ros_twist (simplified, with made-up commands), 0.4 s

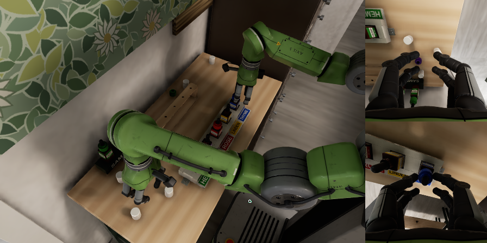R 365 -177 91, 0 0 -100, 34 -94 0, 27, tips 18 -23 146, 18 21 146, -18 22 146, -18 -23 146. L 425 328 139, 0 0 -100, -1 100 0, 28, tips 18 22 147, 18 -22 147, -18 -22 147, -18 22 147. Base. Camera 208 511 763, 32 -53 -78, -84 -54 2

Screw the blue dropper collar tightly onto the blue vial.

right_twist: {linear: {x: -0.003, y: 0.008, z: -0.002}, angular: {x: 0.00, y: 0.00, z: -0.41}}
right_gripper: {position: 0.025}
right_thumb: {thumb_x: 0.001, thumb_y: 0.006, thumb_z: -0.002}
right_index: {index_x: 0.000, index_y: -0.006, index_z: -0.003}
right_middle: {middle_x: 0.000, middle_y: -0.015, middle_z: -0.004}
right_ring: {ring_x: 0.000, ring_y: 0.017, ring_z: -0.003}
left_twist: {linear: {x: 0.000, y: 0.000, z: 0.000}, angular: {x: 0.00, y: 0.00, z: 0.00}}
left_gripper: {position: 0.027}
left_thumb: {thumb_x: 0.000, thumb_y: 0.000, thumb_z: 0.000}
left_index: {index_x: 0.000, index_y: 0.000, index_z: 0.000}
left_middle: {middle_x: 0.000, middle_y: 0.000, middle_z: 0.000}
left_ring: {ring_x: 0.000, ring_y: 0.000, ring_z: 0.000}
cmd_vel: {linear: {x: 0.000, y: 0.000}, angular: {z: 0.000}}
